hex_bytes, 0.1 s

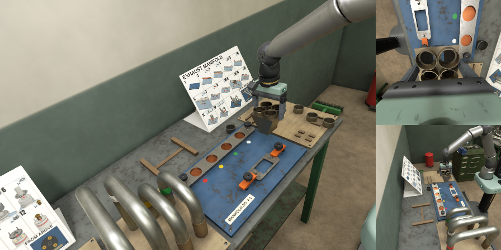R 220 516 725, 1 100 -5, -68 4 73, 94. Base. Camera 675, -10 58 81, 99 16 0

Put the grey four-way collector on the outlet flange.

8F177E8588008008003DC800800800
